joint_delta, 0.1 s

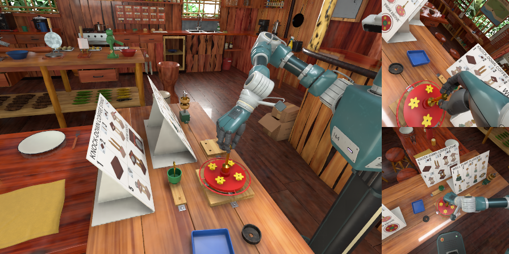R joints 118 37 -111 121 -102 50 -127, 472 23 184, 0 0 -100, 78 63 0, 12, tips 16 32 125, 23 60 126, 6 60 126, -10 40 66, -21 39 60. Torso joints 684. Base. Camera 587 576 593, 3 -85 -52, -100 -6 4

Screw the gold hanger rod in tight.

R496508502497510486470488t499500500i500494500m500500499r500500499l500500500 B500500500
